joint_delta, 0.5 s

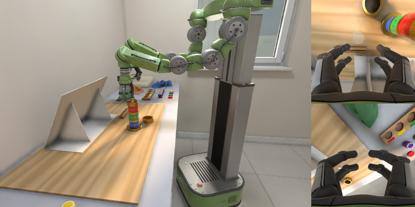R joints 10 3 77 38 70 -160 -147, 544 -279 1000, 0 0 -100, -88 -47 0, 22, tips 18 -19 130, 18 19 130, -18 19 130, -18 -19 131. L joints -19 34 34 39 129 137 35, 618 11 948, -1 -1 -100, 38 93 -1, 62, tips 19 39 147, 18 -39 147, -18 -39 146, -18 39 146. Torso joints 724. Base. Camera 674 992 1260, -22 -91 -34, -97 24 -2

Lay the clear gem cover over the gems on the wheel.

R500501499500500500499500t500500500i500500500m500500500r500500500 L471465424549569389566501t500500500i500500500m500500500r500500500 B500500500
